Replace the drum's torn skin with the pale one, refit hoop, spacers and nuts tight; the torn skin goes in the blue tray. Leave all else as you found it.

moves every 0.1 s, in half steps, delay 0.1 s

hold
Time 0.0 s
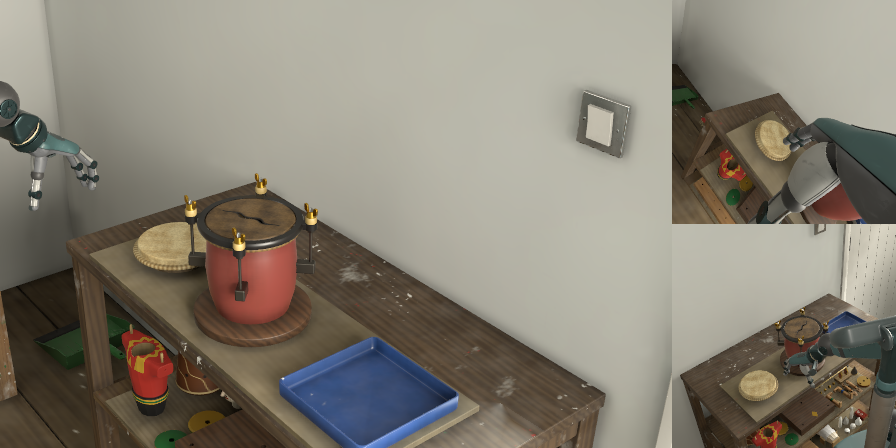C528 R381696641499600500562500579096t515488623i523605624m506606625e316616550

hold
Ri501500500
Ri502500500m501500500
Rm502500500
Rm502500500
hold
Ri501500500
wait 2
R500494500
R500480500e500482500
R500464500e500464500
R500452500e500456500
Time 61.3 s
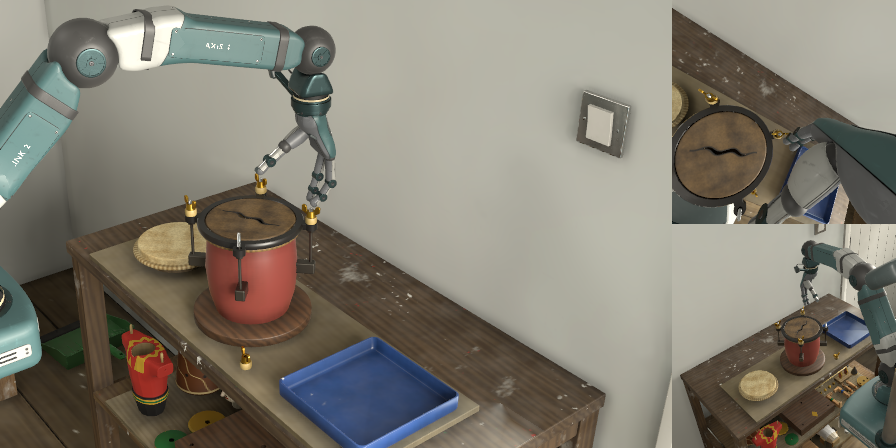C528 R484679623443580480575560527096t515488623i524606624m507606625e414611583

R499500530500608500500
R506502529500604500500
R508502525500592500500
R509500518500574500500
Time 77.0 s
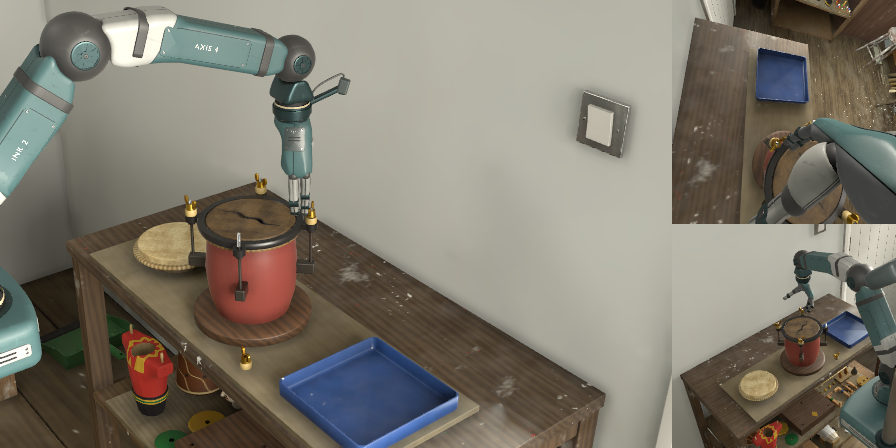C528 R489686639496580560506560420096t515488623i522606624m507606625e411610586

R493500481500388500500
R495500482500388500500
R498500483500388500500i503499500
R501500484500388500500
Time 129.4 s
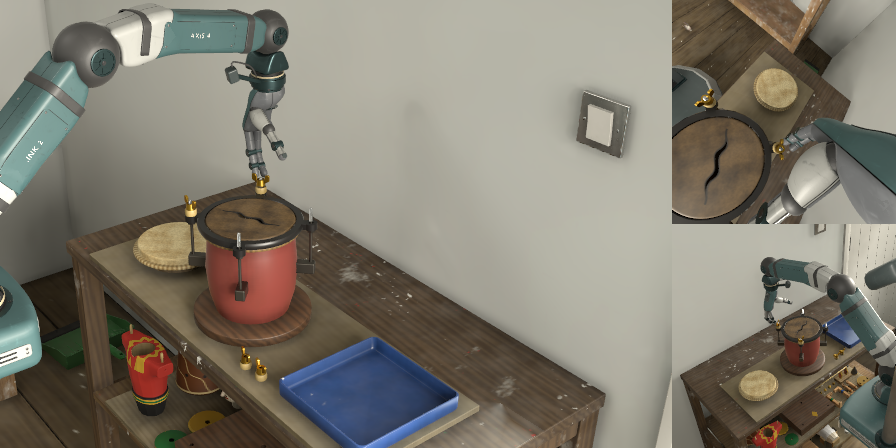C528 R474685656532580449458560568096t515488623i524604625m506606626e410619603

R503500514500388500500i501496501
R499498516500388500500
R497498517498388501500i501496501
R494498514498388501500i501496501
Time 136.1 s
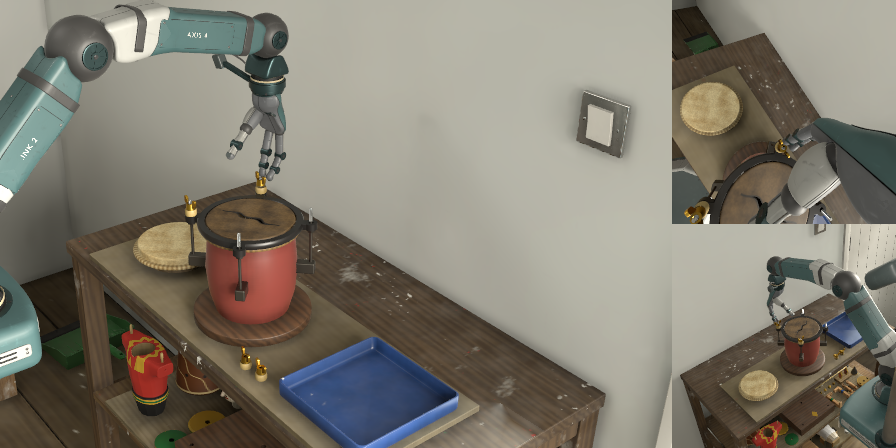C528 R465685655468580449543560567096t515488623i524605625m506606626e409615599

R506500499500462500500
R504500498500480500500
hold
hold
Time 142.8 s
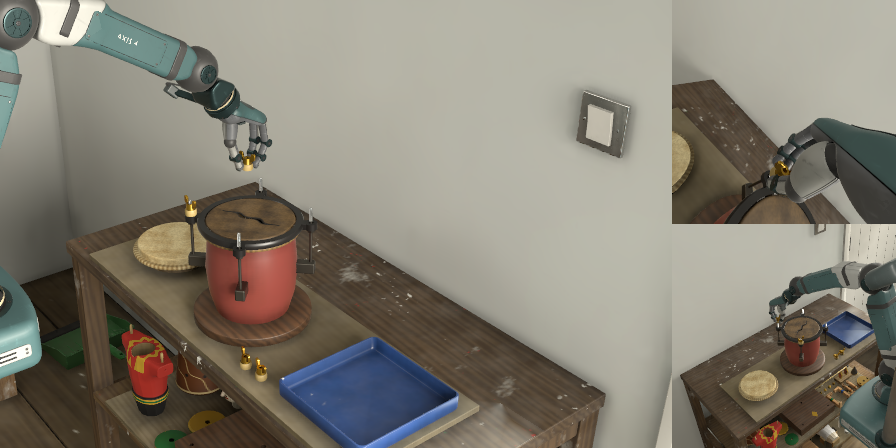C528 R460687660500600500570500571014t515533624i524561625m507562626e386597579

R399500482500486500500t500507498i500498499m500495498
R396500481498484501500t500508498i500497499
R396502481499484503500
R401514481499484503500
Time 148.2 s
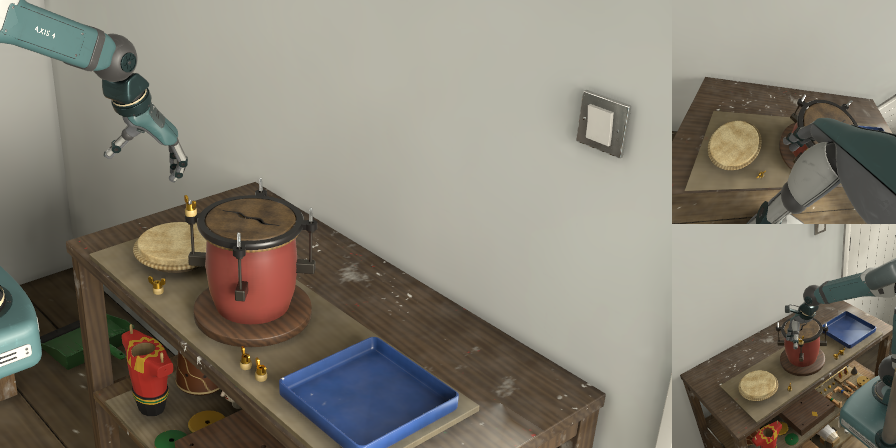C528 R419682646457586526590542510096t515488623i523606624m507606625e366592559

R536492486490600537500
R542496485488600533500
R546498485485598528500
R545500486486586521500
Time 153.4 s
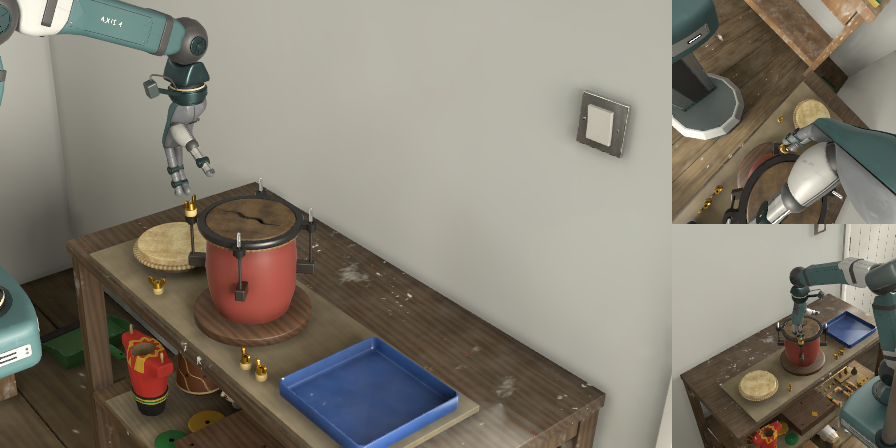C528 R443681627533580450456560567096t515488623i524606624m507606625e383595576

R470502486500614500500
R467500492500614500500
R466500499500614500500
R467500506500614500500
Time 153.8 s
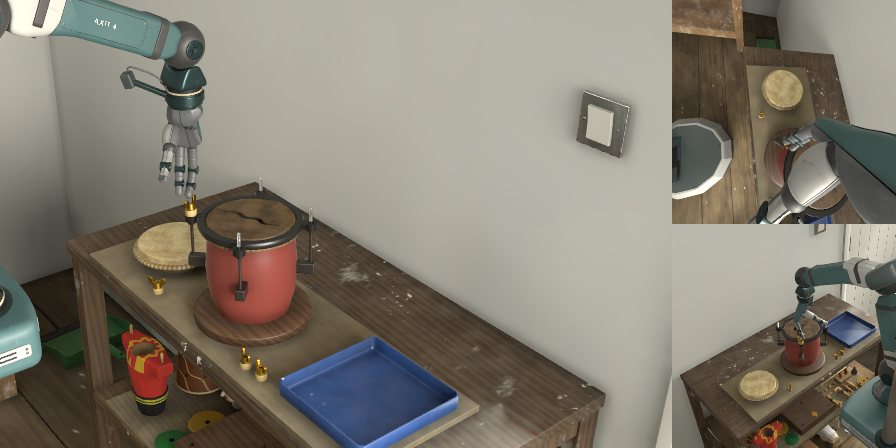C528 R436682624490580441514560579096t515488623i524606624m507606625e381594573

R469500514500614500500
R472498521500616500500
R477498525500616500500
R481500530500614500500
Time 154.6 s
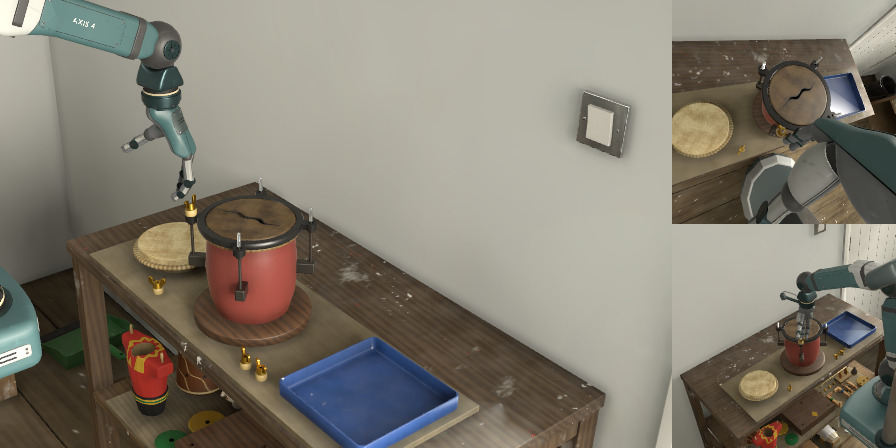C528 R425681638445580525573560467096t515488623i524606624m507606625e375593569

R517500529500614500500
R523500527500616500500
R526504520500614500500
R529510512500612500500
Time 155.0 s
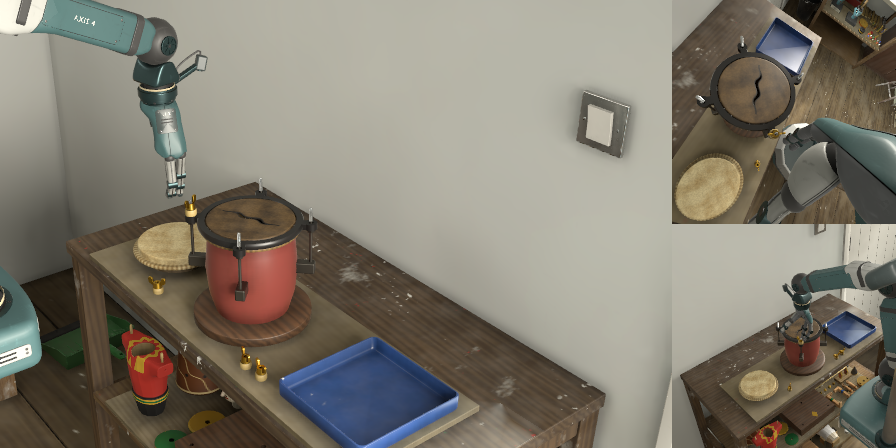C528 R430681645483580558523560423096t515488623i524606624m507606625e376593571

R530520505500606500500
R528528502500590500500
R518520500500554500500
R506506499500520500500
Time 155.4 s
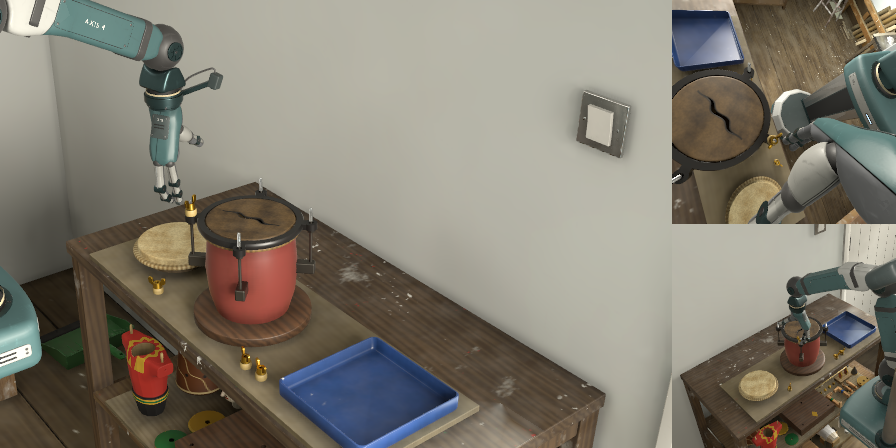C528 R438686646525580555467560427096t515488623i524606624m507606625e379594575

hold
hold
R496500493500454500500
R493500486500410500500
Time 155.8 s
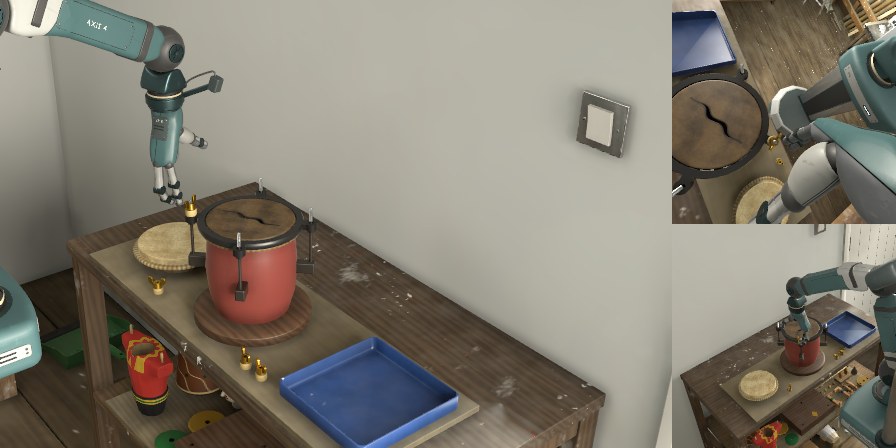C528 R438686646525580555467560427096t515488623i524606624m507606625e380595576

R488500481500392500500
R486500482500390500500
R491500482500388500500
R494498480502388499500
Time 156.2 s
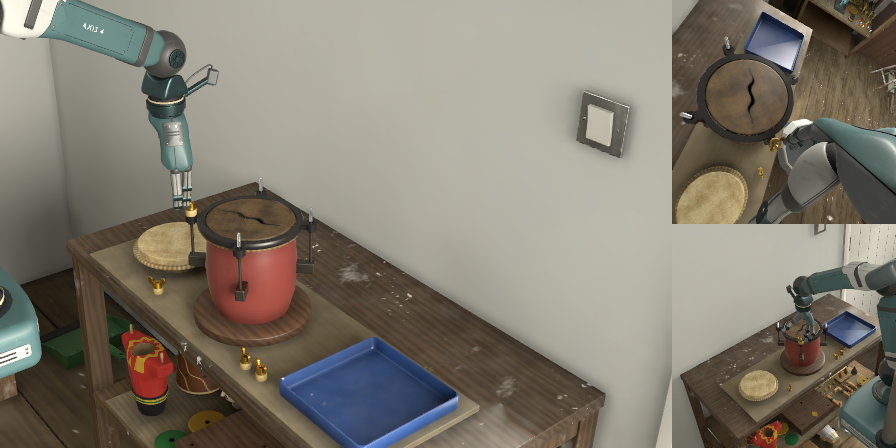C528 R433686642478580556529560426096t515488623i523605625m507606625e378594572

R497498481502388499500i502501500
R500500482500388500500
R504500482500388500500
R507500483500388500500i503500500
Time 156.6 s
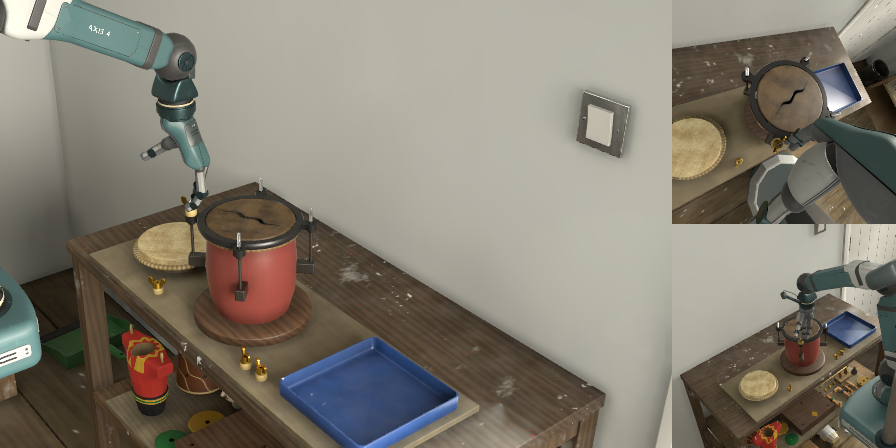C528 R431686637443580521575560472096t515488623i523606624m507606625e379594572

R509500487500388500500i503500500
R512500487500388500500
R513500491500388500500
R514500493500388500500i503500500
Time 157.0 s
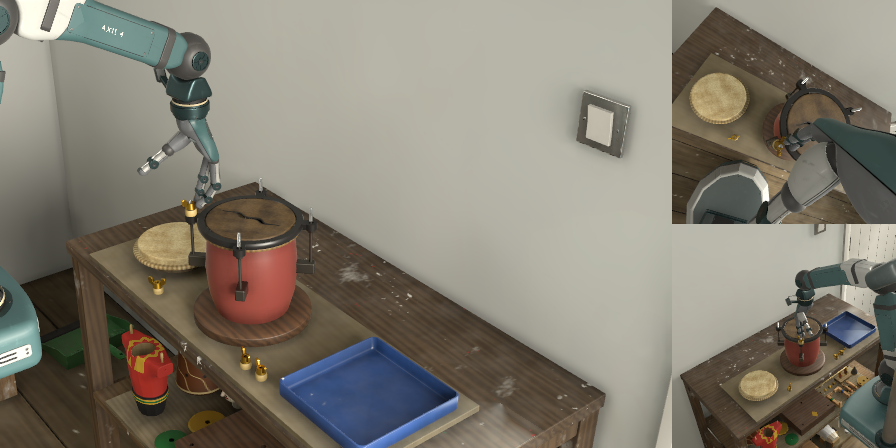C528 R434686631446580472571560536096t515488623i523606624m507606625e383595575

R516500496500388500500
R517500498500388500500i503500500
R515500503500388500500i503500500
R514500506500386500500
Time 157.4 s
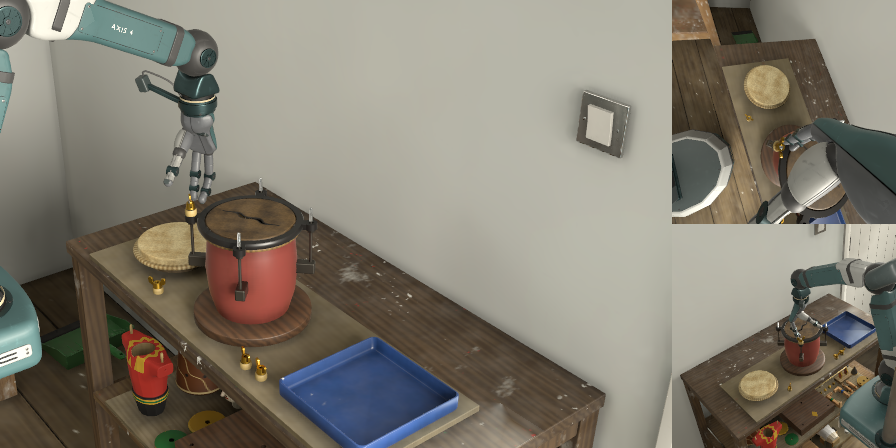C528 R440686629484580442521560577096t515488623i524605624m507606625e386596578

R512500510500386500500
R510500511498388501500
R509500513498388501500
R506500517498388501500
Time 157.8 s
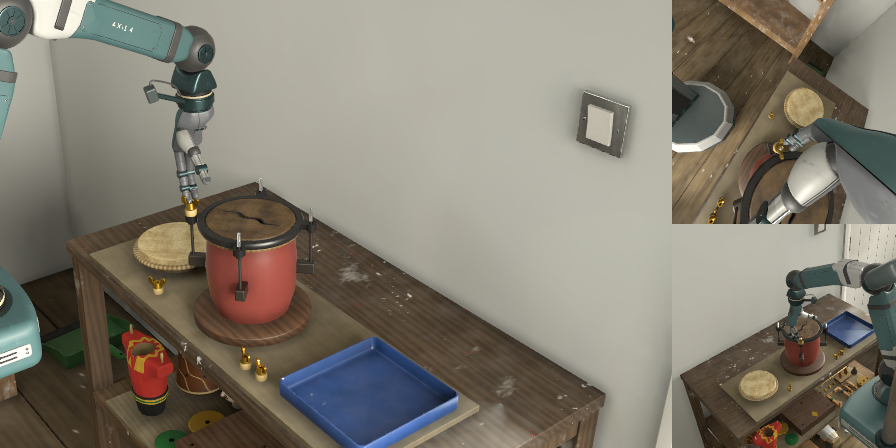C528 R445686632533580450457560567096t515488623i524605625m507606625e386597580

R502500517498388501500i502502499
R499500516500388500500
R495500516500386500500
R492500515498388501500
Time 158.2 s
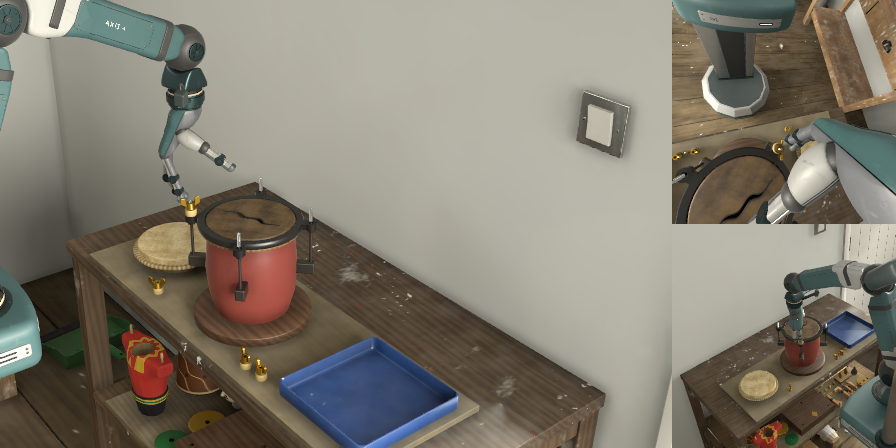C528 R447686637560580491421560513096t515488623i524604625m507606625e384596580

R491500513498388501500i502504499
R490500512500396500500
R494498505500434500500i502504498
Ri502502499
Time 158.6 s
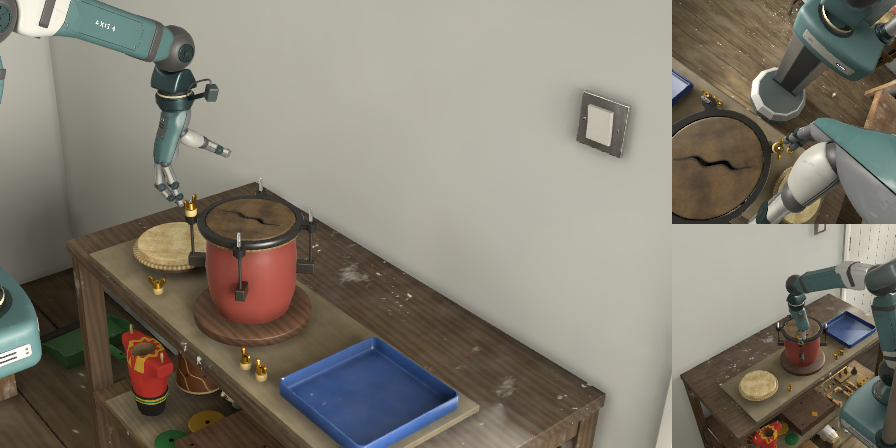C528 R444686642549580535435560454096t515488623i524607624m507606625e382595577

R501500502
hold
R501498497500506500500
R504486491500536500500i500499501
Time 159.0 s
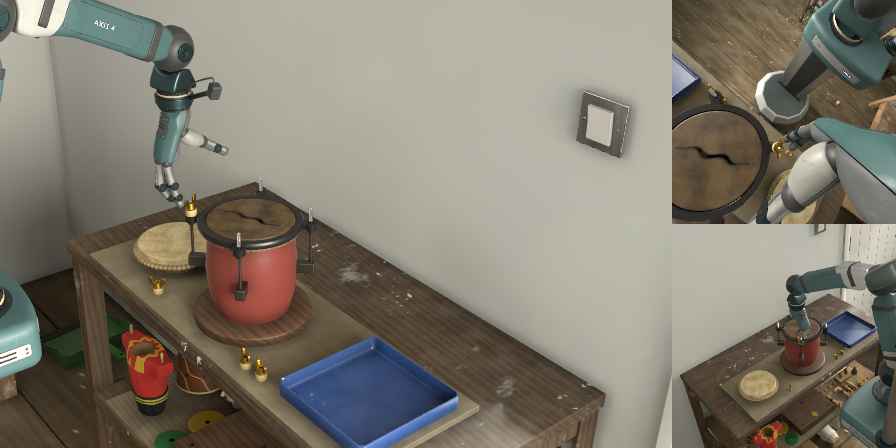C528 R444686642548580536436560452096t515488623i525608623m507606625e381595577

R508474485500572500500i500498501
R511476477500596500500i499498501
R511486472500608500500i498498501
R507496470500614500500
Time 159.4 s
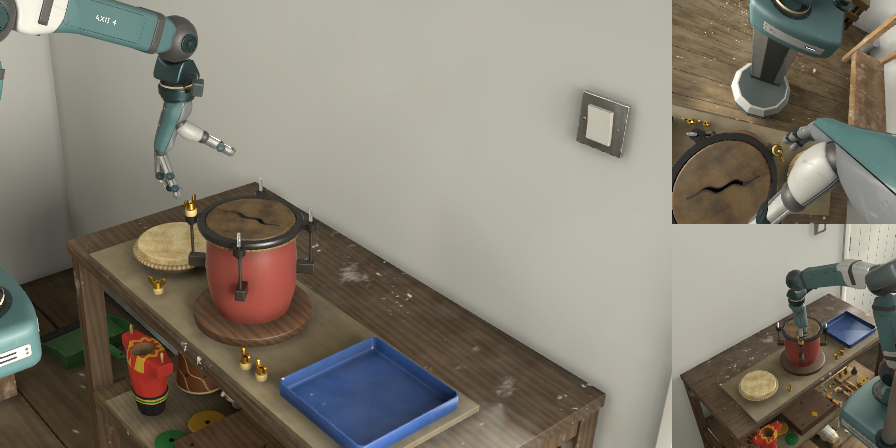C528 R446681637560580505420560493096t515488623i525607624m507606625e382595577

R500500469500614500500
R491500469500614500500
R485498471500614500500
R478498475500614500500
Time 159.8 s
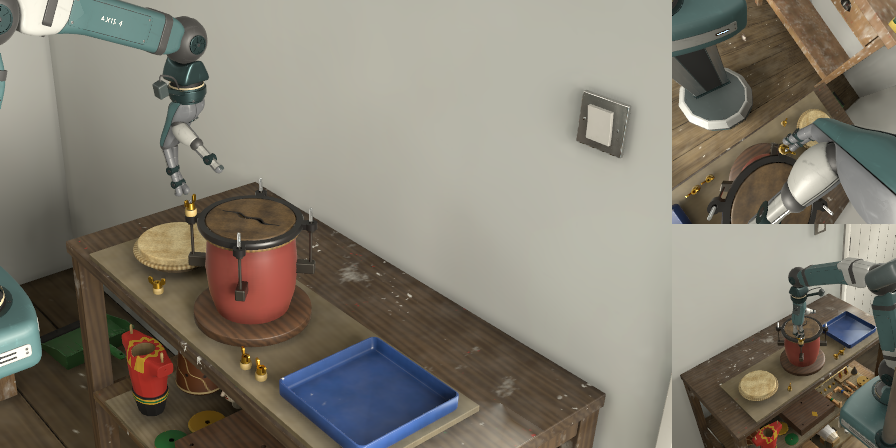C528 R445681629543580458443560556096t515488623i524606624m507606625e383595576

R474500480500614500500
R470500486500616500500
R469500491500614500500
R467500501500614500500
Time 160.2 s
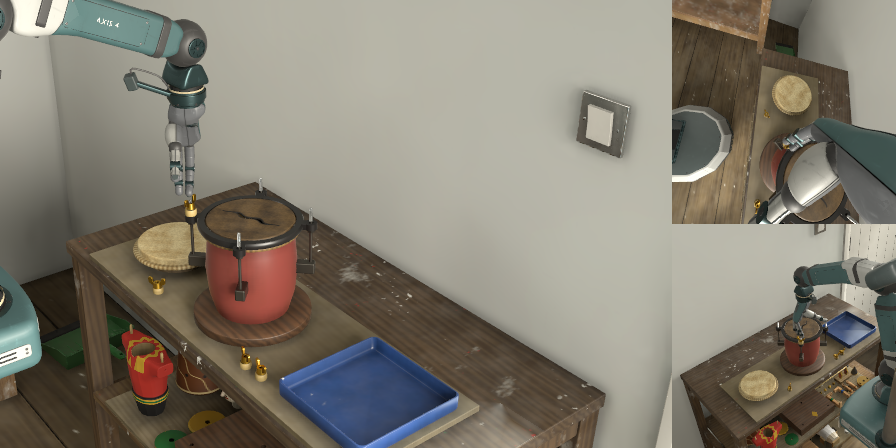C528 R437681624496580440505560580096t515488623i524606624m507606625e381595574

R466500508500614500500
R469500514500614500500
R472500519500614500500
R477500525500614500500
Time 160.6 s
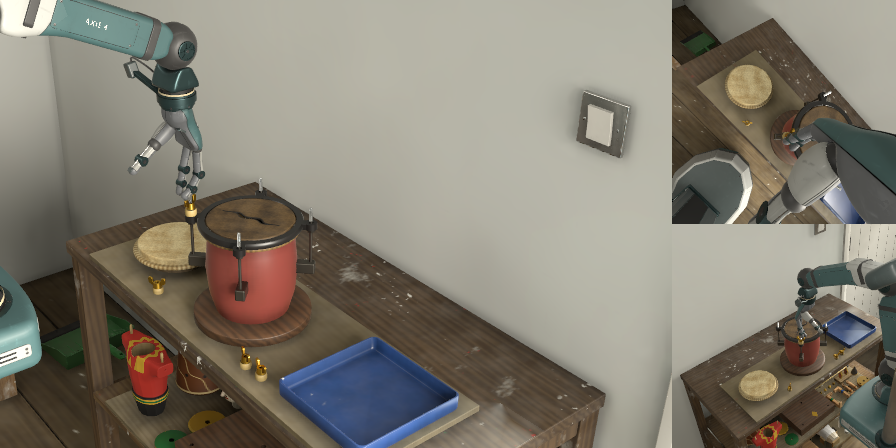C528 R428681627452580464564560548096t515488623i524606624m507606625e378593571

R481500530500614500500
R490500532500614500500
R495500534500616500500
R503500532500614500500
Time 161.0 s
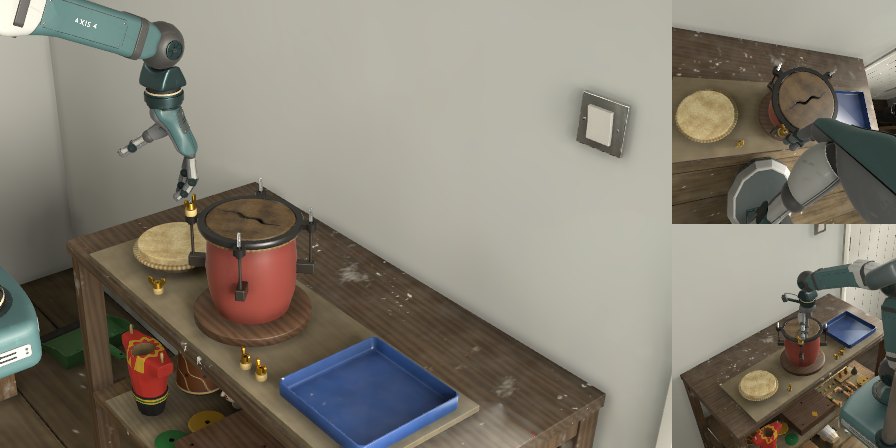C528 R425681636441580512578560483096t515488623i524606624m507606625e375593569

R509500531500614500500
R517500529500614500500
R523500527500616500500
R526504520500616500500
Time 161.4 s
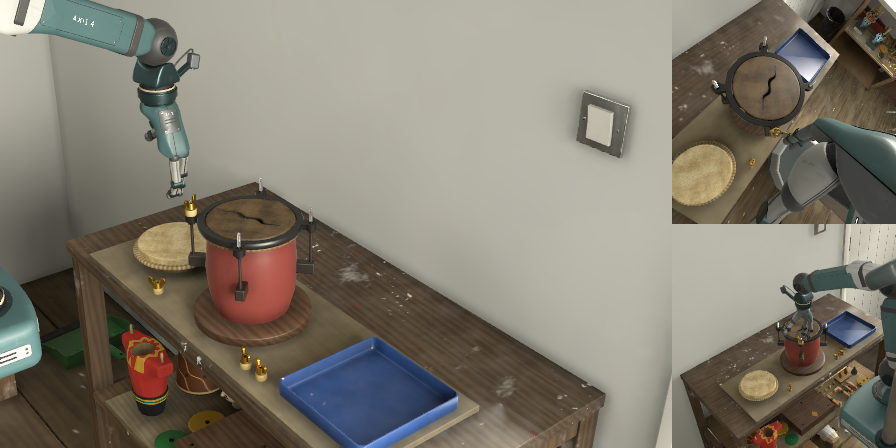C528 R428681644471580553538560430096t515488623i524606624m507606625e375593570

R529508512500612500500
R530520505500604500500
R528528502500590500500
R518520500500556500500
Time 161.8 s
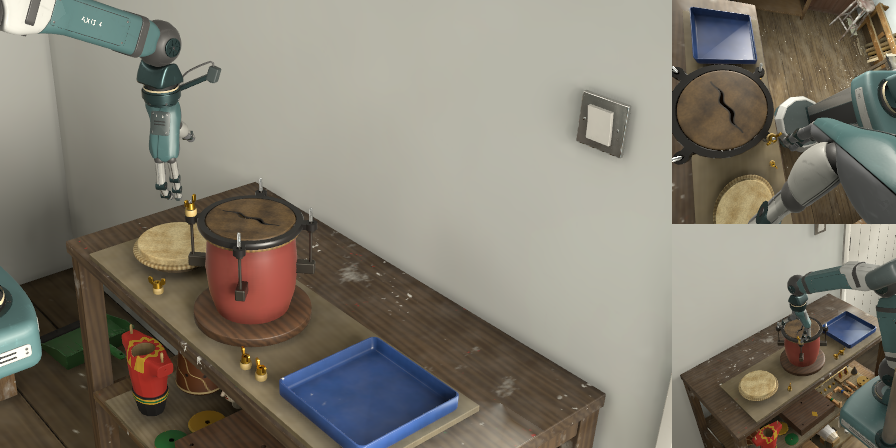C528 R436684646517580557476560423096t515488623i524606624m507606625e378594574

hold
hold
hold
R496500493500454500500
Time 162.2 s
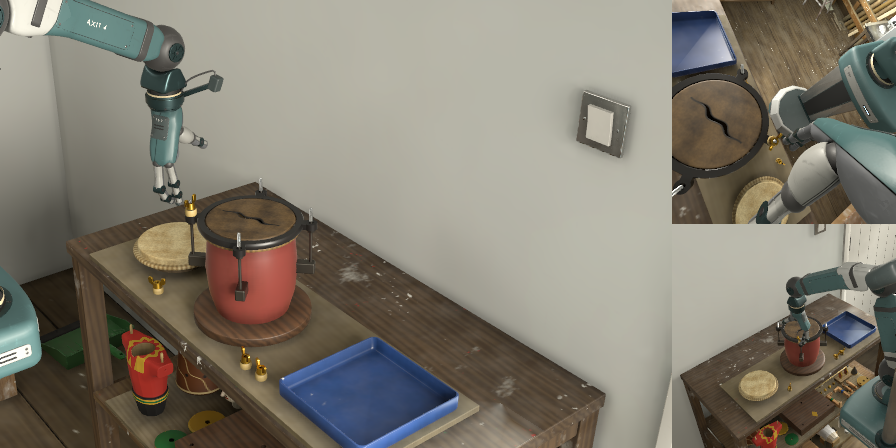C528 R438686646527580554464560428096t515488623i524606624m507606625e380595576

R492500484500410500500
R487500480500392500500
R486498482502390499500
R491500482500390500500i502502499
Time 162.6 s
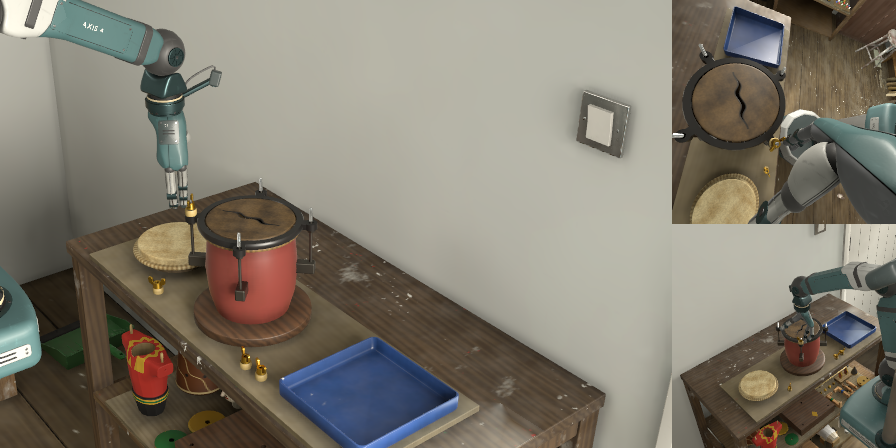C528 R434686643489580559514560421096t515488623i522605625m507606625e378594573

R494500480500388500500
R499500480500388500500
R501498484502388499500i503502499
R503498485502388499500i503503499
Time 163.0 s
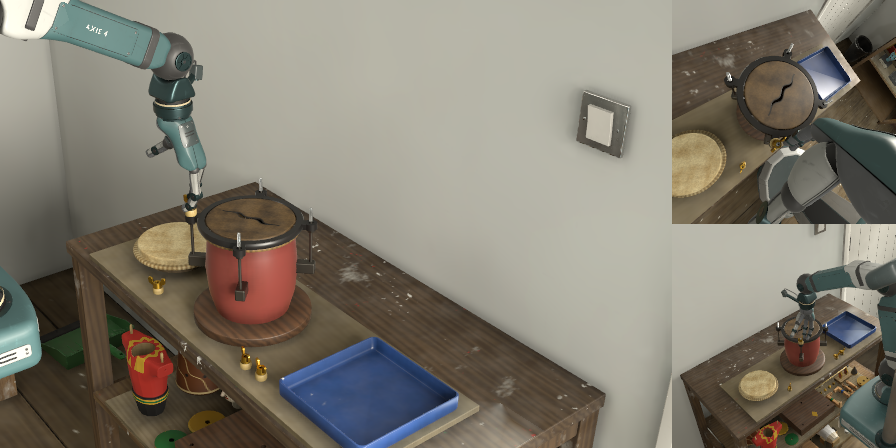C528 R432686638449580532567560457096t515488623i522604625m507606625e379594572

R508500485500388500500i504503499
R511500486500388500500i504503499
R512500489500386500500
R513500491500388500500
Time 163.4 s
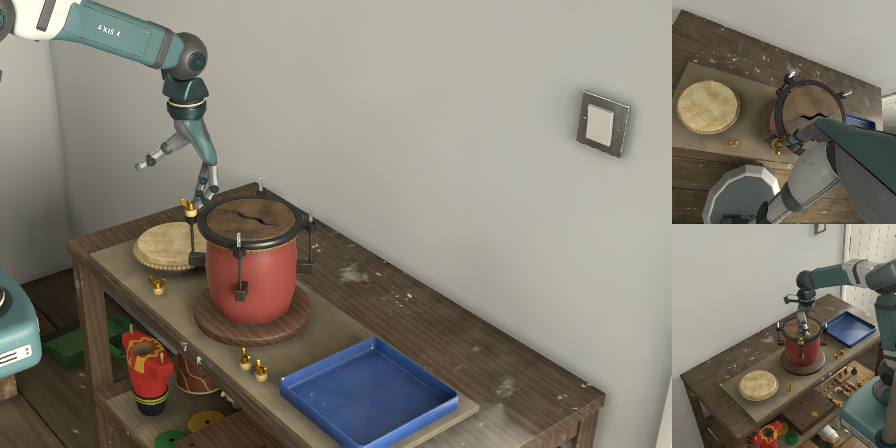C528 R433686632442580484577560521096t515488623i523606624m507606625e382595574

R515500495500388500500
R517500498500388500500
R516500501500388500500
R515502503500386500500
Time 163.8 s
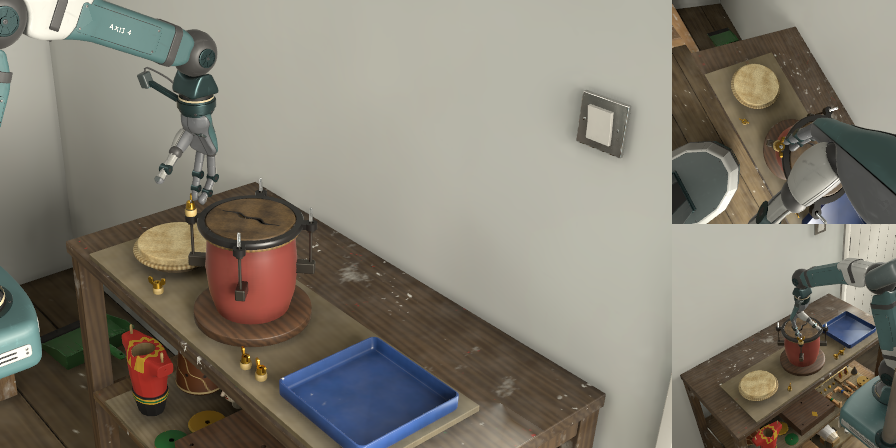C528 R438686629473580446536560571096t515488623i524606624m507606625e385596577

R514500506500388500500i503501499
R514500511500388500500
R513500512500388500500
R509500513498388501500i503502499
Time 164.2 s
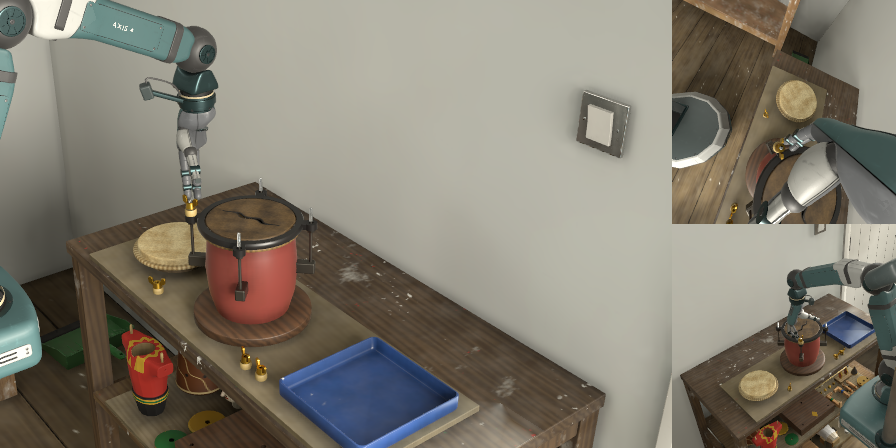C528 R444686631522580444472560575096t515488623i524605624m507606625e386597579

R505500515498388501500
R502500517498386501500
R500500518500388500500
R496500518500388500500i502504498
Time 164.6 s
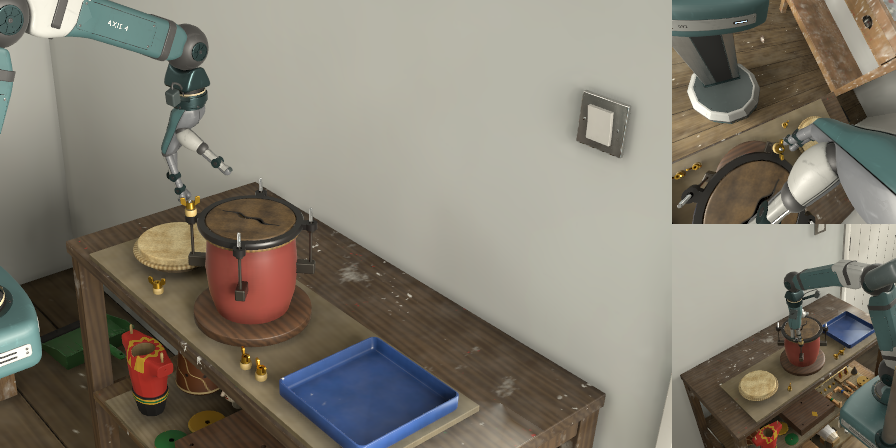C528 R447686636556580478426560529096t515488623i525604625m507606625e385597580

R492498515500388500500
R491500513498388501500
R490500512498396501500i502505498
R495500507500434500500i501505498
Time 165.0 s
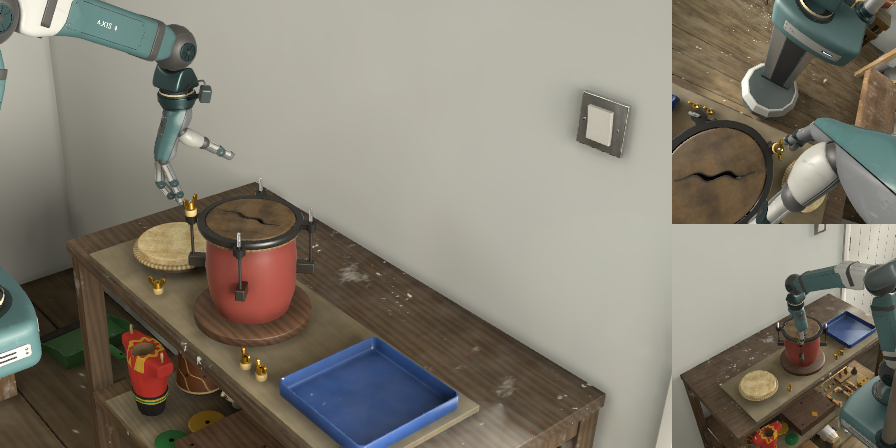C528 R445686641554580527428560465096t515488623i525604625m507606625e382596578

R498500501
R500500500500496500500i501504498
Ri501504498
R502498499500506500500i501504498
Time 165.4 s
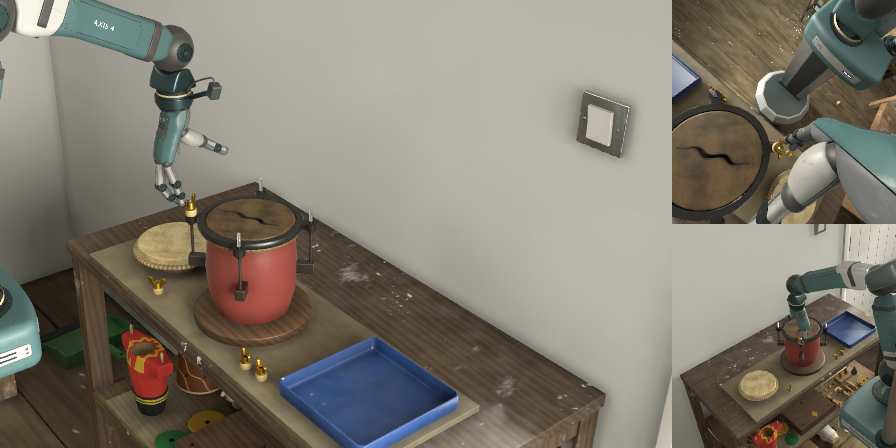C528 R444686642548580537437560451096t515488623i524606624m507606625e381595577

R504486491500538500500i501504498
R508474485500572500500i501504498
R509476478500596500500i500503499
R511486472500608500500i499501500
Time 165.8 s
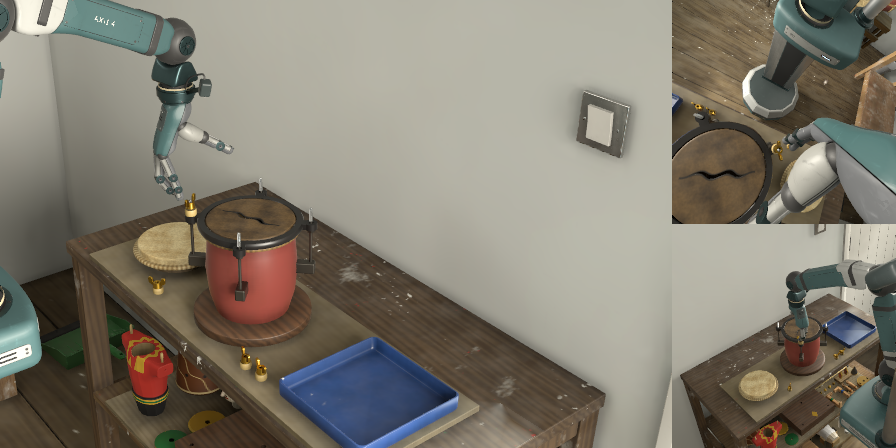C528 R445682639558580517424560478096t515488623i525606624m507606625e381595576

R507494470500614500500i499500500
R500498469500614500500
R491500469500614500500
R486500469500614500500
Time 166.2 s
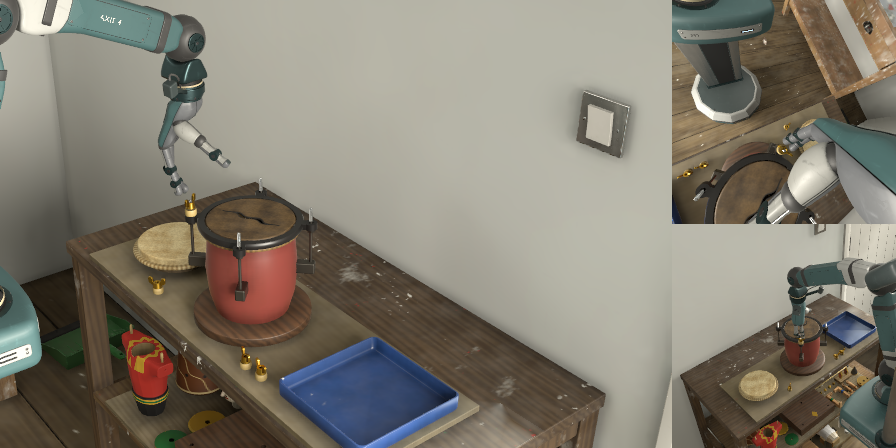C528 R446681631551580468432560543096t515488623i524606624m507606625e383595577

R480500474500614500500
R474500480500614500500
R470500486500616500500
R467500492500614500500
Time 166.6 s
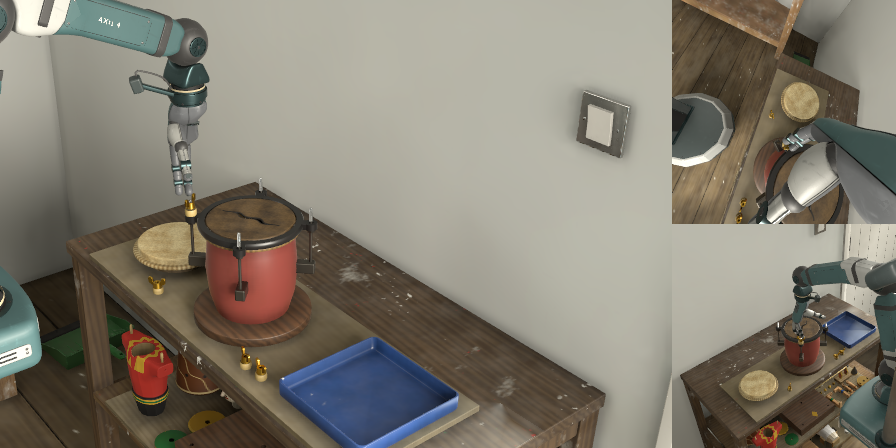C528 R439681625509580441488560579096t515488623i524606624m507606625e382595574

R466500499500614500500
R467500506500614500500
R469500514500614500500
R472500521500614500500
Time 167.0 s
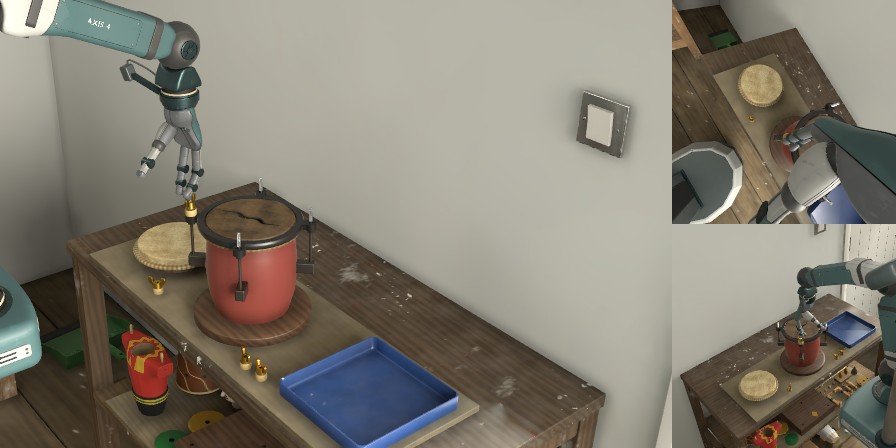C528 R430681625461580454552560561096t515488623i524606624m507606625e379594571

R477500525500614500500
R481500530500614500500
R490498532500614500500
R497498533500616500500
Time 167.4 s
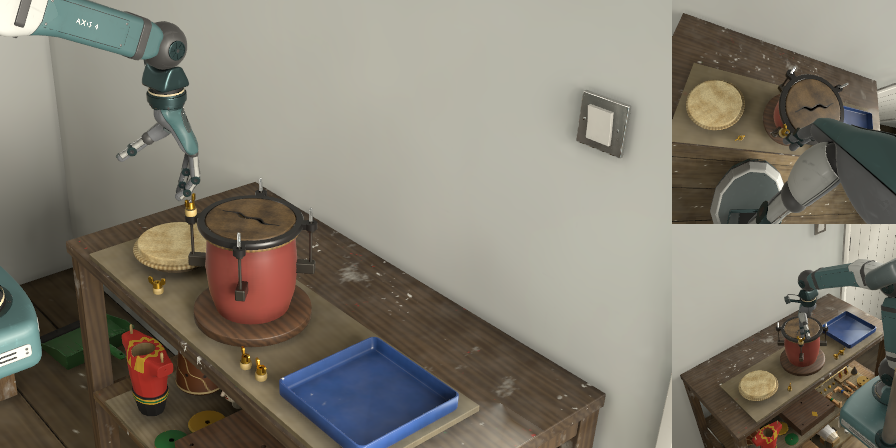C528 R425681633440580500580560501096t515488623i524606624m507606625e376593569

R503500532500616500500
R509500531500614500500
R515500530500614500500
R522502525500614500500
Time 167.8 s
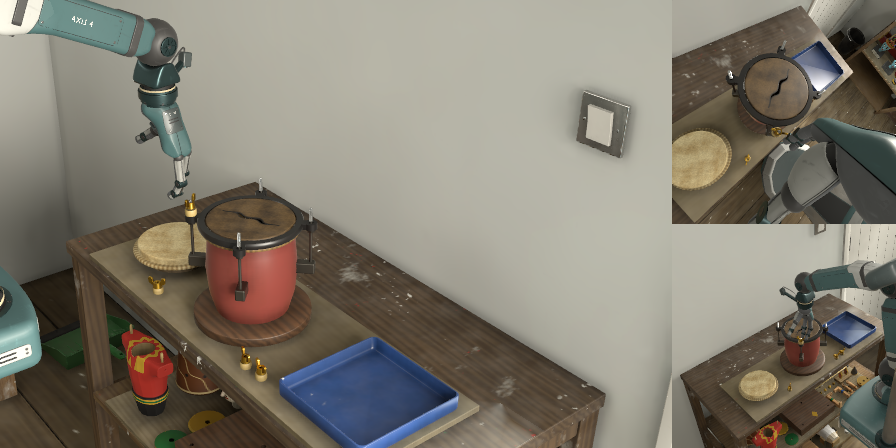C528 R427681642460580545552560440096t515488623i524606624m507606625e375593569

R527504518500614500500
R531508513500614500500
R530520507500606500500
R526528502500590500500
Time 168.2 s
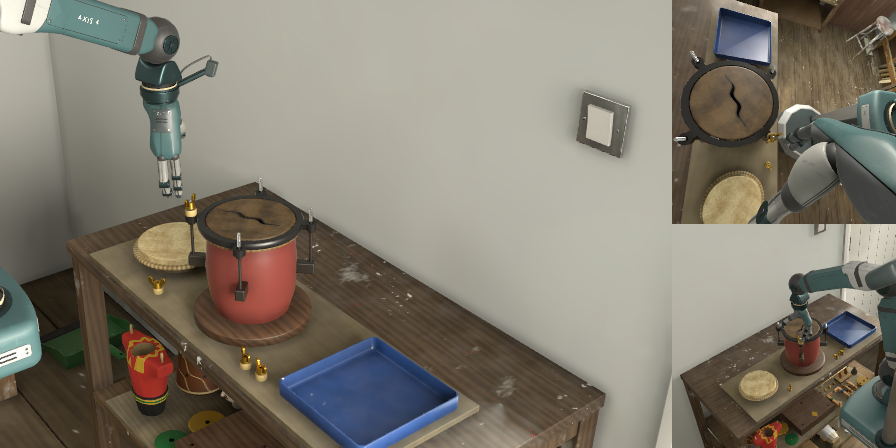C528 R435682646508580560489560421096t515488623i524606624m507606625e377594572

R515520499500554500500
hold
hold
R500500500500500500500
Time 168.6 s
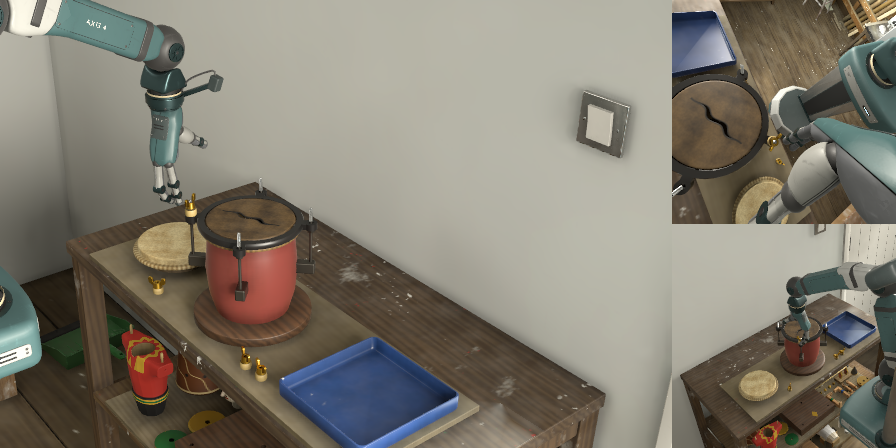C528 R438686646527580554464560428096t515488623i524606624m507606625e379595575

hold
R500500500500492500500
R496498493500454500500
R493498486500414500500
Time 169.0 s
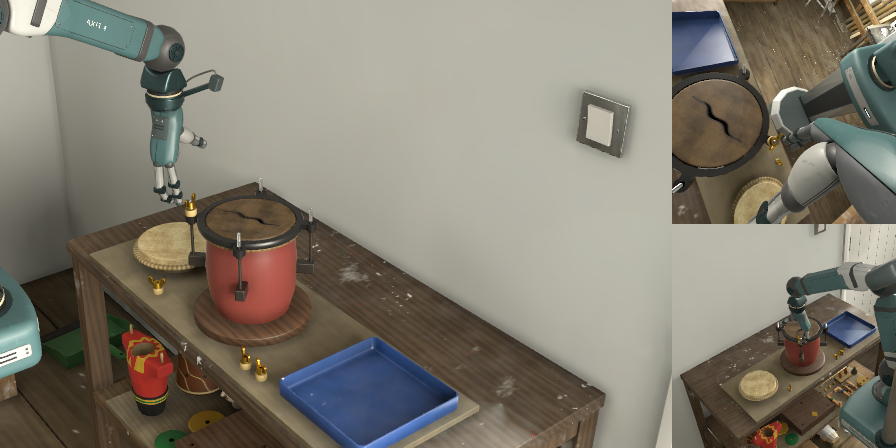C528 R438686646523580555469560426096t515488623i524606624m507606625e379595575

R489500483500396500500
R487500484502390499500
R491500482500388500500
R494500480500388500500i502500500
